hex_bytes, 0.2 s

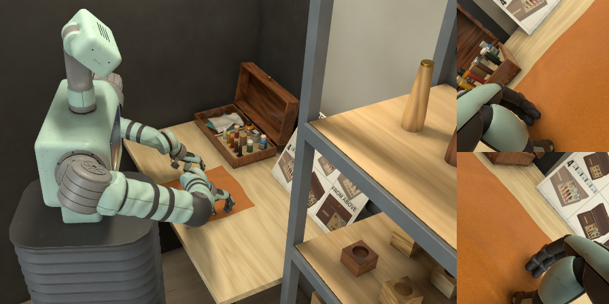R -22 1205 1317, 0 100 0, 88 0 47, 30, tips 12 18 105, 18 61 105, 3 61 105. L -121 1205 1508, 0 100 0, -88 0 -47, 30, tips 13 -18 104, 18 -60 105, 4 -61 105. Base. Camera 1218, 0 59 81, 100 0 0

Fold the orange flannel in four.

7FE7FF805800800800A5C8008218008027DF7FB8007E07FF80480180D800800800A608067DC7FD8008218008008237FF800800800
